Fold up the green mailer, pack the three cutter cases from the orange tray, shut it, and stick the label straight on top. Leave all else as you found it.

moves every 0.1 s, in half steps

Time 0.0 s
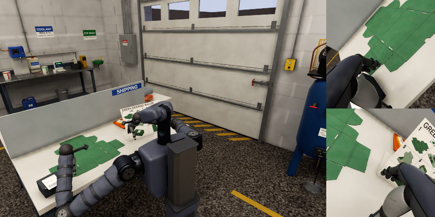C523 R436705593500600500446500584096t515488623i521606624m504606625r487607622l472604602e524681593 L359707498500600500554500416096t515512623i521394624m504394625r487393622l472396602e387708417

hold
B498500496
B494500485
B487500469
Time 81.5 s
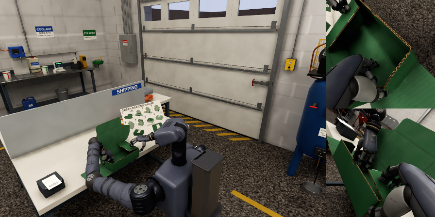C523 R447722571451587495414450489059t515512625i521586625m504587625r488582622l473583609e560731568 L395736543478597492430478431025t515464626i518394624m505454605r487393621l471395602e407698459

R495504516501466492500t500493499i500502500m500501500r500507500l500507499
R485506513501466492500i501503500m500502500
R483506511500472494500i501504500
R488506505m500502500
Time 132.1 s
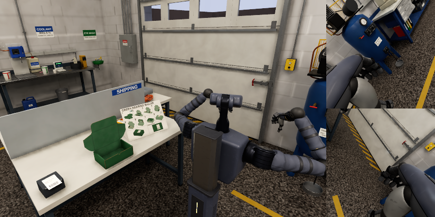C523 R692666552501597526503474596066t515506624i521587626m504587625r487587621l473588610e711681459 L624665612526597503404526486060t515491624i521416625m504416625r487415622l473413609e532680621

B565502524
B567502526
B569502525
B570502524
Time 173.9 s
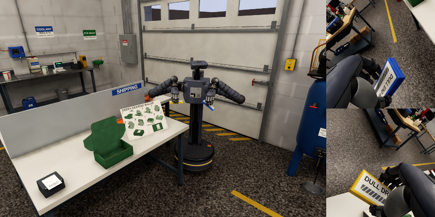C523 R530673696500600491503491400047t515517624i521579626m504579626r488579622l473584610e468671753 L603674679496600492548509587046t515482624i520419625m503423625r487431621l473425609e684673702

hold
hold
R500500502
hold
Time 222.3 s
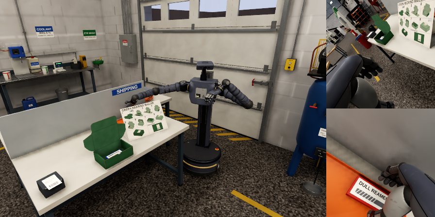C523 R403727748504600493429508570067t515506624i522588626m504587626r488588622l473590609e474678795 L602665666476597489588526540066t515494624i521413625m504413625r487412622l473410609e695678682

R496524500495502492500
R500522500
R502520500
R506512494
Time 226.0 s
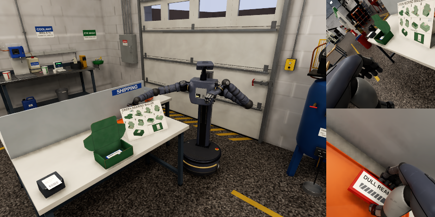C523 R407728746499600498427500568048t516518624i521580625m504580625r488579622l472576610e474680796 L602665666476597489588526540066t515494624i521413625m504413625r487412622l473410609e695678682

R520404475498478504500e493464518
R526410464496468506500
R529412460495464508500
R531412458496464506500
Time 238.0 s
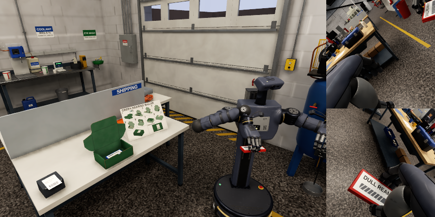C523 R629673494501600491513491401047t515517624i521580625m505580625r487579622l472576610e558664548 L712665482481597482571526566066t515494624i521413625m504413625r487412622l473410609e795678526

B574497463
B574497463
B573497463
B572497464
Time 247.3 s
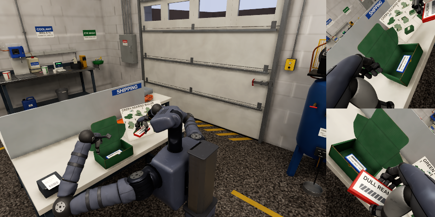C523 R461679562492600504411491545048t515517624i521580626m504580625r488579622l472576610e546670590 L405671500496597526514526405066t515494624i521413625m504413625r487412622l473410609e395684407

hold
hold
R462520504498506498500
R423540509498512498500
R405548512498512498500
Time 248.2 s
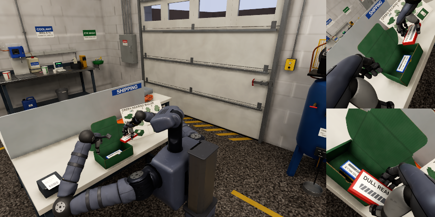C523 R433693566496600501418496557048t515517624i521580626m504580625r488579622l472576610e523675586 L405671500496597526514526405066t515494624i521413625m504413625r487412622l473410609e395684407

R407548512498514498500t504544483i500474494r500492498
R407546512498514498500e428506465
R409546512498514500500e430506461
R417548513498512500500e436512460
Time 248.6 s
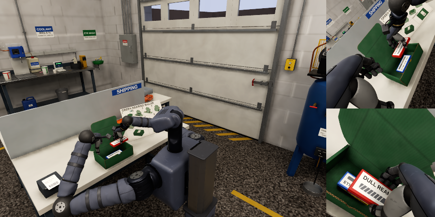C523 R413704568498600499424499565048t516517624i521580626m504580625r487579621l472576610e507677578 L405671500496597526514526405066t515494624i521413625m504413625r487412622l473410609e395684407

R429554511498510498500e444514460
R458566505500506500500e471524476
R486576501
R500574502
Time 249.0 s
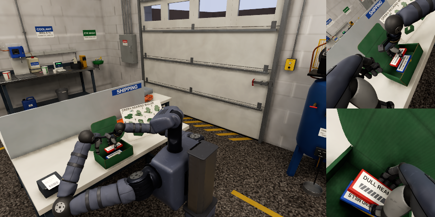C523 R403718569500600498427501569047t516517624i521580626m504580625r487579621l472576610e499683573 L405671500496597526514526405066t515494624i521413625m504413625r487412622l473410609e395684407

R502562502
R500546500
R500532498
R500516500
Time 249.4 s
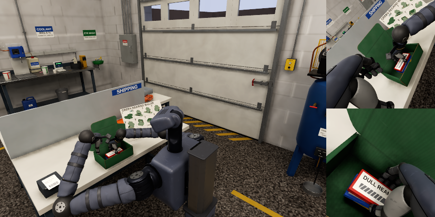C523 R403730570499600499427500569047t516517624i521580626m504580625r487579621l472576610e500689572 L405671500496597526514526405066t515494624i521413625m504413625r487412622l473410609e395684407

hold
hold
hold
Rt502534490i499480497m500490498r500495499 Lt500495500i500505500m500504500r500504500l500506500
Rt500512498i500493499m500497499r500498500 Lt500488500i500512500m500512500r500512500l500512500
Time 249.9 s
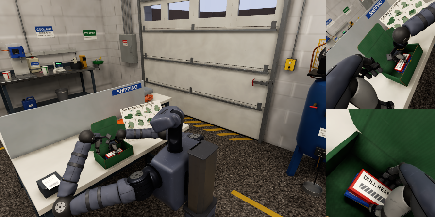C523 R403730570499600499427500569048t516517624i521580626m504580625r487579621l472576610e501689572 L405671500496597526514526405064t515493624i521414625m504414625r487413622l473412609e395684407

Rt500499500i500501500m500501500r500501500l500501500 Li500506500m500503500r500506500l500505500
R500500500t500498500i500502500m500502500r500502500l500503500 Lt500499500m500502500l500502500
Rt500498500i500503500m500503500r500503500l500504500 Lt500497500i500503500m500504500r500503500l500502500
Rt500497500i500504500m500504500r500504500l500505500 Lt501487498i500509499m501506499
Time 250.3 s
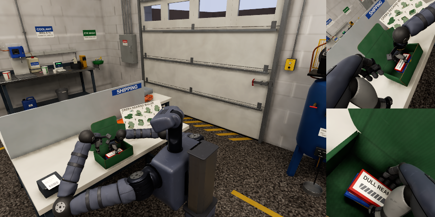C523 R403730570499600499427500569053t516514624i521582626m504582625r487581621l472579610e501689572 L405671500496597526514526405049t515485624i521421625m504420625r487420622l473420609e395684407

Rt499488499i500509500m500509500r500509500l500510500 Lt500498500i500503500m500503500r500503500
Rt499491500i500506500m500506500r500506500 Lt500491498i500505499m500504499r500502500
Rt499495500i500501500m500501500r500503500l500505499 Lt499505501i500498501m500501501r500501500
hold
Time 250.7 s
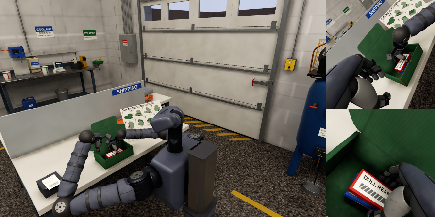C523 R403730570499600499427500569069t515505624i521589626m504589625r487588621l472588610e501689572 L405671500496597526514526405035t515476623i521427625m504426625r487424622l473422609e395684407

R502496500t500501500 Lm500499500
R502476500t500501500l500503499 Lt500502500
R500448500
R500422500t500501500e492456503
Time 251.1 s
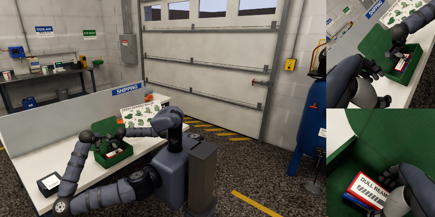C523 R403725570499600499427500569067t515505624i521588626m504587625r487588621l473587610e500687572 L405671500496597526514526405042t515482624i521425626m504425625r487424622l473422609e395684407

R504410500498500502500 L498502500500498498500
R529430514495502510500 L488512507505492490500
R554458530491502517500 L475522516509484483500
R570474541487500521500 L469528522510480477500
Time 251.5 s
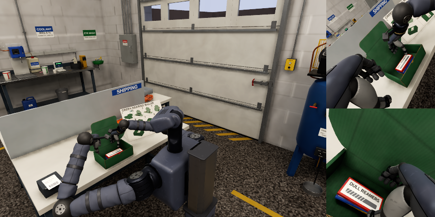C523 R407711571494600497428498569067t515506624i521588626m504587625r487588621l473587610e507682578 L403673501500596528520528406042t515482624i521425626m504425625r487424622l473422609e396686405

R572476541484500523500 L466530524510480475500
R572478539484500523500e602518539 L465532522512480475500
R572478537484500523500e608512533 L463532520512478475500
R574478537484500523500e605516523 L465530520512478475500
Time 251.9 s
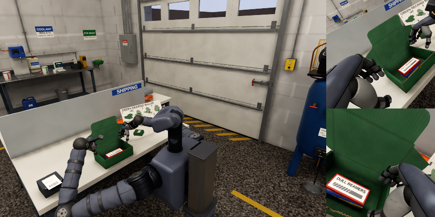C523 R424705581474595484429492570067t515506624i521588626m504587625r487588621l473587610e530686587 L395680507515591538542529414042t515482624i521425626m504425625r487424622l473422609e397692404

R574478539484502523500e605516515 L467530522512480477500
R572480541486502523500 L467532522512480477500
R572480539486500523500 L465532520510478475500
R572480539484500523500 L465532520510478475500
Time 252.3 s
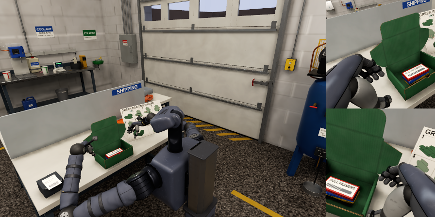C523 R439700589457587475431487572067t515506624i521588626m504587625r487588621l473587610e553689589 L387687512525584548560525424042t515482624i521425626m504425625r487424622l473422609e399698404

R572480539484500523500 L467532522512478475500
R572482539484500523500 L467532522512478475500
R566482536487500521500 L467530518510480477500
R541488523491500513500 L481520511507488486500
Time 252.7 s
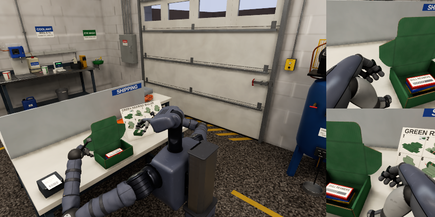C523 R454695597443575466434483573067t515506624i521588626m504587625r487588621l473588610e574688585 L380693517532574559576518437042t515482624i521425626m504425625r487424622l473422609e401703405

R514496507
hold
L498500500
hold
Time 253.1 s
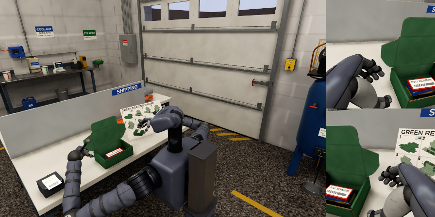C523 R456694598442573465434483574067t515506624i521588626m504587625r487588621l473588610e577687584 L379695518532573561577517439042t515482624i521425626m504425625r487424622l473422609e401704405

hold
R493502516495514508500t500509500i500493500m500492500r500491500l499495500 L484500505506486494500
R486502531489526515500t500512500i500489500m500488500r500488500l499491500 L465502510515474489500
R484504537485530517500i500489500 L459504513517470487500
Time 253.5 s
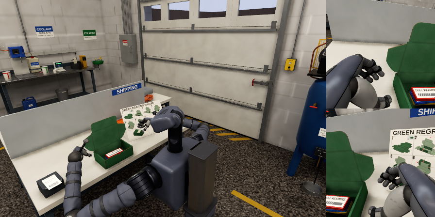C523 R453694602433567469445483582049t515515624i521579626m504578625r487579621l473579611e576688584 L374694519527567569585517450042t515482624i521425626m504425625r487424622l473422609e402706406

R483506539485532515500t501510499i500496499m500498499l500497498 L461506514517470487500
R483506539485532515500t500501500i500498500m500499500l500505499 L461506514517468487500
R484504537487530517500t500507499i500494499m500497500l500500499 L461506514517468485500
R484504537487530517500t501519496i500486498m500492499e480526499 L461504514517470487500
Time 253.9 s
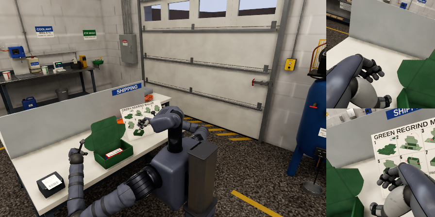C523 R450695610420557478465487593040t515520624i521575625m504576625r487576621l473581609e574693584 L366695522518556581595513470042t515482624i521425626m504425625r487424622l473422609e404712409

R484504537485532517500t500498500i500501500m500500501l500497500e474524500 L463504514517470487500
R482506537485532515500e468532498 L461504514517468487500
R482506535485532515500t499488502m500504501 L461506516517468487500
R480504535487532517500m500501500 L463504518517470487500
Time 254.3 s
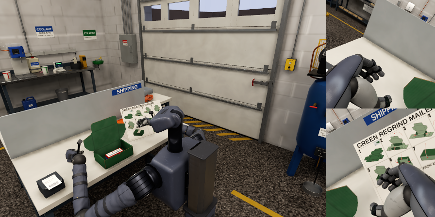C523 R445696620410543495492496600041t515519624i521575625m504575626r487576621l473578609e567700584 L356696526501543590600504497042t515482624i521425626m504425625r487424622l473422609e407718417

R474504536489530515500 L462504524515470489500
R443502538491522509500 L458502553508476493500e505506578
R413502539498516502500 L454500585504482498500e498488600
R399502538500516500500 L454502599500484500500e501476610
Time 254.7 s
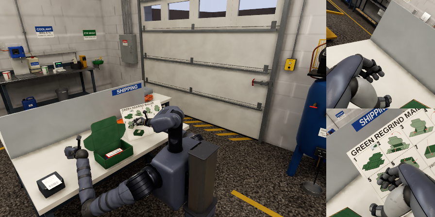C523 R431696629408538508508501600042t515518624i521576625m504575626r487576621l473578609e550707583 L346696540487538592599499514042t515482624i521425626m504425625r487424622l473422609e408720434

R404500532500514500500 L464502594498486500500e507472605
R434498500500510500500 L498496564500490502500e512484569
R470496466502504500500 L534496532500496502500
R499496448502494500500 L554498503500506500500
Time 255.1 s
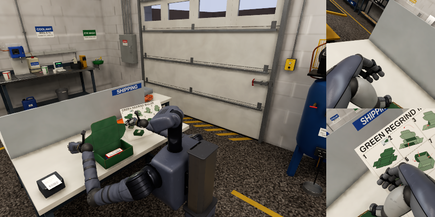C523 R419696628408538513514500599039t514521624i521576625m504575626r487576621l473578609e533708580 L347696552482538591598500519039t514478624i521425626m504425625r487424622l473422609e410717449

R514498443500486500500 L559498490500516500500
R506498438500478500500t501494501e536500508 L562498498500524500500t501506501
R494496435500472500500t502488502 L563498510500528500500t502512502
R484498441500468500500t502487502 L557500520500530500500t502513501
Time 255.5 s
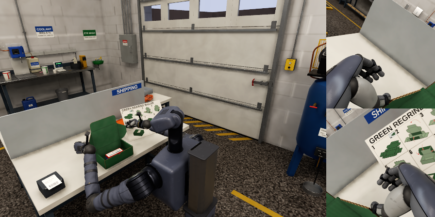C523 R421695615407538497497501600040t514521624i521576625m504575626r487576621l473578609e540708582 L360695551498538593600500502040t515479624i521425626m504425625r487424622l473422609e410720443

R477498452500466500500t502490501 L547498523500534500500t502510500
R474494462500464500500 L536494526500536500500
R472492468500462500500 L528492528500538500500t502505501
R471492476500462500500 L522492531500538500500
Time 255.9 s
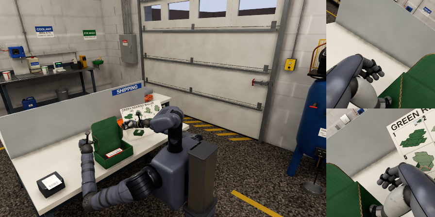C523 R415695606412538472470501595044t514516625i521576625m504575626r487576621l473578609e540704583 L368695557524538589597500474044t515484624i521425626m504425625r487424622l473422609e407717441

R469494482500462500500 L516494533500538500500
R465496488500462500500t502497500 L510494535500538498500t502502500
R464494492498466500500t502499500 L508494535500534498500t502501500
R478494495500478500500t502500500 L505496522500520500500t502499500
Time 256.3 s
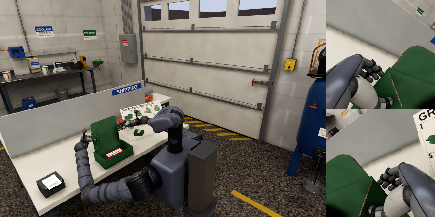C523 R408693603422538450446501584046t515514625i521576625m504575626r487576621l473578609e535697585 L371693564546538580587499450046t515486625i521425626m504425625r487424622l473422609e404709446

Rt502501500
Rt502502500 Lt501497500
Rt501503500 L502498498500500500500
L500500500t500497500
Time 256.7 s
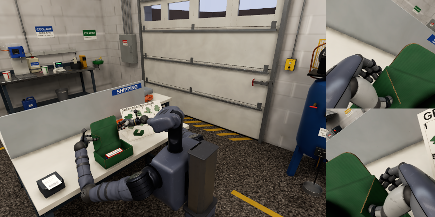C523 R408693603423538448444500583045t516516625i521576625m504575626r487576621l473578609e533697585 L371693564547538579586499449044t516484625i521425626m504425625r487424622l473422609e404708448

Rt501503500
Lt500498500
Lt500498500
R498502500t500502499 L500502502t499498500
R496502500
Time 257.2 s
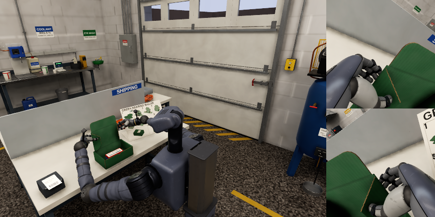C523 R408693603423538449444500583043t516518624i521576625m504576626r487576621l473578609e533697585 L371693564547538580586499449042t516482625i521425626m504424625r487424622l473422609e404708448

Rt499502499
Rt499502500
Rt499502500 Lt499498499
hold
R498502498500498502500t499505500i500495500m500495500r500495500l500496500 L502502502502502500500t500494500i500507500m500505501r500505500l500506500
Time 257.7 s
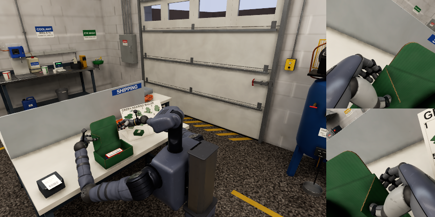C523 R408693602423538448444500583042t515518624i521576625m504576626r487576621l473578609e533697585 L371693564547538580586499449042t515481624i521425626m504424625r487424622l473422609e404708448

R498502494498496506500t500504500 L504502502506504500500t500495500m500505500
R497502490497494508500t500504500i500499500m500500499r500495500l500496500 L508502503508506499500i500501499m500499500r500505500l500506500
R497500490499494510500t501504500i500502500r500495500l500496500 L512500503510508499500t501495500r500505500l500505500e504506498
R497500488499492510500m500502500r501500500l500496500 L512500505510508499500r500501500l500505500
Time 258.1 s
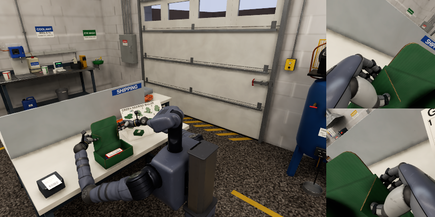C523 R407694601423532445441498580038t514521624i521574625m504574625r487571622l473572609e533699584 L373693565552533579583502445036t514477624i521427625m504425625r487429622l473430609e405709448

R497500488499492508500t501504500r500501500l500496500 L512500505510506499500t501495500l500505500
R497500490499494508500t501504500l500495500 L512500505508506501500t501499500m500501500r500502499l500498500
R499500492502494506500t501504500i500497500m500499500r500499500l500501500 L508500503506506502500t502494499i500503500m500503500
R498500496504496506500t501505499i500496499m500498499 L506500502504506502500
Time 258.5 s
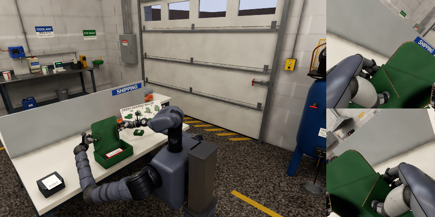C523 R407693599425529441437494577033t514526624i521574625m504574625r487573622l473569609e532702583 L375694565555529578581506441031t514473624i521427625m504426625r487429622l473430609e406711449

R496500496504496504500t501505499i500495499m500497499l500502500 L506500502504506504500t502493498i500504499m500503499r501502500
R496500494504494504500r500498500l500499500 L506500502504504504500t501492498i500506499m500503499l500501500
R498500496504494504500i500497500l500498500 L506498502504504504500t501492498
R498500496504496504500t501504499m500499500 L506498502506504506500i500506500r500503499
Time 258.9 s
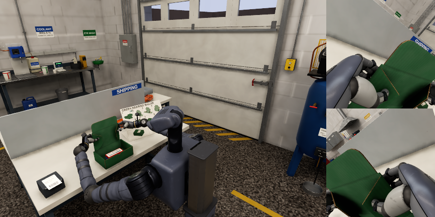C523 R406694598426528439434489574029t515527624i521571625m504572624r487571622l472569609e530704581 L376694566557528577578511438024t515468623i521429625m504429625r488430622l473430609e407712450

R500500496506496506500t501505499i500497500m500499500r500498500 L506500502506506506500t501493498i500506499m500502500l500501500
R505502490511494511500t501507498i500496499m500498500 L510504497509506511500t501493499i500508499l500501500
R513506483517494515500t501507499 L517506487515506517500t501492498i500509498m500502500l500502500
R521508479521494519500t501507499i500495499r500498499l500499500 L521508479519506521500t501492498i500509498m500503499
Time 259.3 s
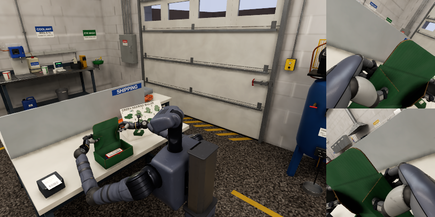C523 R408695595426528438433476570024t515531623i521569625m504570624r487569622l473569609e531709579 L378694564557527577574524437018t515464622i521432625m504431624r488432621l473431609e409715449

R523508479523494521500t500507499i500495500m500499500 L523510477521506523500t500491498i500509498r500501500l500502500
R521510481523494521500t500507498i500494499m500498500e512544477 L523512479520506525500t500491498i499510498m500503500
R521514481523494521500t500508498i500493499m500497500l500499500e510546473 L521514479520506525500t500491498i499510498m500503500l500502500
R521516479523496521500t501509498i500492499m500497500e504550466 L521516479521506523500t500491497i499512497m500503500r500501500l500502500
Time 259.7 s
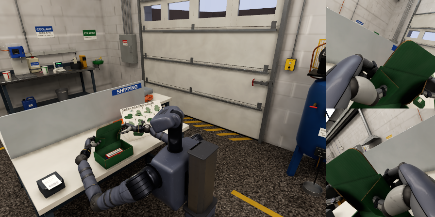C523 R413697591424526440436454561018t515535623i521567625m504567624r487568621l472568609e533718574 L383697559556526579564547440010t515459622i521435625m504435624r488433621l473433609e414723447

R521516479523496523500t501509497i499492498m500497499l500499500e500548464 L521518481521504523500t501490496i500513496m500504499l500503500
R515514485519496517500t501509497i499491498m500497499r500499500l500498500e498536470 L517516485515502519500t501490496i500513496m500504499r500501500
R506506492509498509500t501510497i499491497m500497499e497516486 L506510492507502508500t501490496r500501500l500502500
Ri500492498 L500504496502502502500i499511497m500502500r500501500
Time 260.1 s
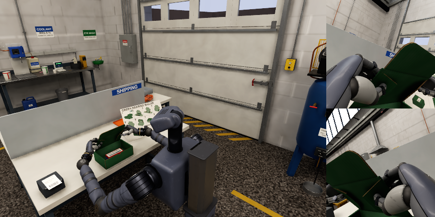C523 R416699588423524442440441554009t515540621i521563624m504564623r487567621l472566609e533726569 L386699557554524581558559444003t515456621i521439624m504438623r488434621l473436609e419729447

Rt500502500i500495499m500500501l500499500 Lt501490497m500502500r500501500l500502500
Rt499498501i500496500l500499500 Li499512496m500503499r500501500
Rt499499501m500500501l500499500 Lr500501500
Rt499501500i500496499m500499500l500499500 Lt501489496i500513496m500504499r500501500l500502500
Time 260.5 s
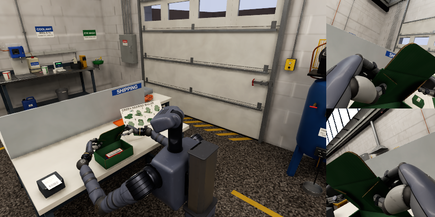C523 R416699589423524441440441554010t515538622i521563625m504564625r487567621l472565609e534726569 L386699557554524580558559443002t515456622i521439624m504439624r488435621l473438609e419729447

Rt500503499m500498500l500499500 Lr500501500
R500502500t500503499 Lt500489495r500501500
R504504500498504502500t500501500i500499500m500501500 Lt500488495i499514495m501504498r500501500l499501500
R508506501498506502500t500499500i500501500m500502500r500501500l500502500 Lm501505498r500501500
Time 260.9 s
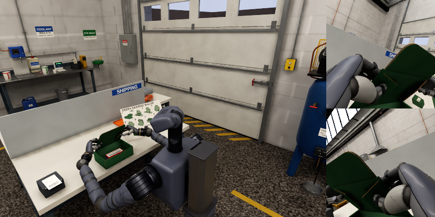C523 R416699589422523443442441556011t515538623i521564625m504564625r487567621l472564609e534726568 L386699557554524580558559443002t515457622i521440625m504440624r488437621l472440609e419729447

R514506505496508504500t500497500i500502500m500503500r500503500l500503500 Lr500501500
R521506509496508504500t500496500i500502500m500504500r500504500l500505500
R527506516496510504500t500496500i500502500m500504500r500505500l500505500
R533506520496510506500t500488501i500507500m500508500r500508500l500510500
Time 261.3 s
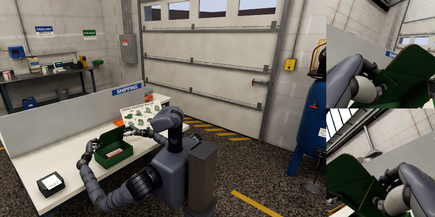C523 R420700591418520447446441561022t515532623i521569626m504570625r487571621l472569609e539729566 L386699557554524580558559443002t515457622i521440624m505440624r488437621l472440609e419729447

R543496521496508506500t500485501i500507499m500508500r500505501
R549478519496506502500t500487501i499505499m500507500r500501501
R531446518501502492500t500495501i500501500m500499500
R505420518507500480500t501500500i500498500
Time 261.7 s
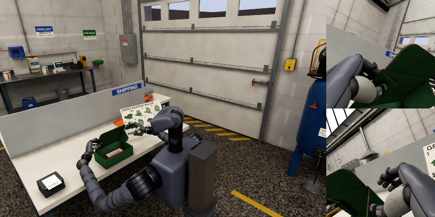C523 R429693596416521450448443563043t515518625i521576625m504576625r487575622l472577609e547727569 L385699557554524580558559443002t515457622i521440624m505440624r488437621l472440609e419729447

R487400519510498473500t500502500
R477398515510498471500e495366576
R463422490510502475500e481390551
R446454460507504478500
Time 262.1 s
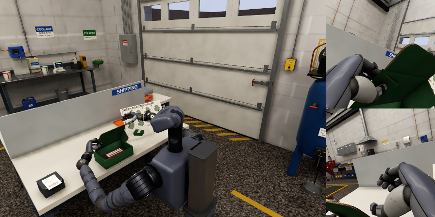C523 R422675595422541453437450559039t515520624i521574625m504574625r487574622l472577609e547702585 L385699557554524580558559443002t515457622i521440625m505440624r488437621l472440609e419729447

R432478436505506484500
R425488421503506486500
R425492415503506488500
R427494417505508488500
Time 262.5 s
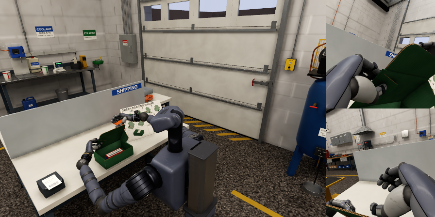C523 R407673579425551457435455561039t515520624i521574625m504574625r487574622l472577609e534694586 L385699557554524580558559443002t515457622i521440625m505440624r488437621l472440609e419729447

R433496422505506488500 Lt499488495m500505497r500501500l500501500
R445500424505506490500
R472512432504504496500
R500522440506502502500
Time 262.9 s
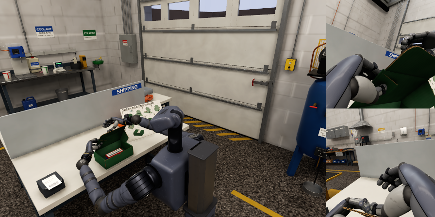C523 R398674563427556462434456561038t515521624i521574625m504574625r487574622l472577609e519695581 L386699557555524580558559443002t515458622i521441624m504441623r488438621l472441609e419729447

R517530449512502507500 L500500502
R525534454517504511500t501498500 Lt500490497i499509497m500504499
R526542466519506509500t501496500 Lt502486495r500501500l501502500
R523552483522506505500 Lt503483493
